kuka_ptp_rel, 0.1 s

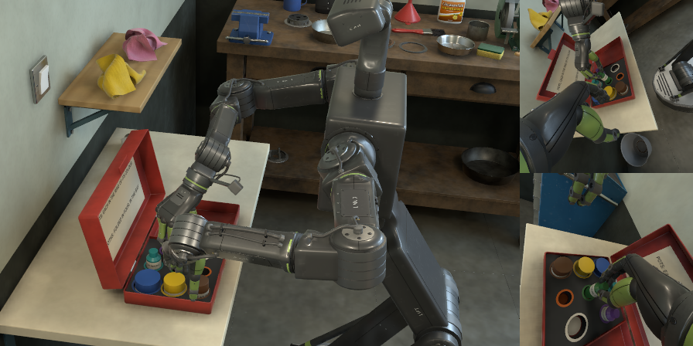R joints 77 -3 -90 91 -131 63 -134, 403 213 940, 4 1 -100, 58 82 4, 9, tips 16 33 124, 24 57 126, 6 57 125, -10 43 56, -22 42 51. L joints 55 102 -61 111 129 -65 -69, 321 401 1003, 1 0 -100, -35 94 0, 63, tips 15 -8 125, 24 -85 126, 7 -86 126, -10 -40 66, -22 -39 60. Torso joints 441. Base. Camera 37 1476 1965, 12 -84 -53, -98 -17 5

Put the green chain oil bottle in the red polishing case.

R: PTP_REL {A1 -0.28, A2 0.27, A3 -0.37, A4 0.60, A5 -1.15, A6 -0.23, A7 0.62}
R: GRIP(0.0)
L: GRIP(62.8)
